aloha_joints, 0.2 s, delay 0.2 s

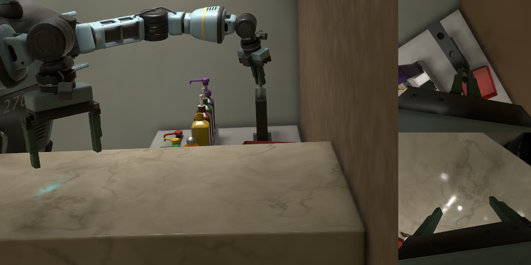R joints 124 54 -88 75 -86 103 -128, 552 -420 359, 0 1 -100, -50 -86 0, 110. L joints 120 65 -107 50 86 -75 51, 525 708 241, 11 25 -96, 91 -42 0, 10. Torso joints 450. Base. Camera 1243 -1279 705, -42 86 -29, 91 42 -7
[2.090, 1.135, -1.867, 0.868, 1.504, -1.308, 0.892, 0.09, 2.157, 0.944, -1.537, 1.312, -1.494, 1.803, -2.234, 1.00, 0.450, 0.000, 0.000, 0.000]

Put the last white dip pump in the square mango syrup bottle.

[2.331, 1.077, -1.891, 0.778, 1.475, -1.527, 0.805, 0.07, 2.153, 0.944, -1.538, 1.311, -1.494, 1.801, -2.235, 1.00, 0.451, 0.000, 0.000, 0.000]
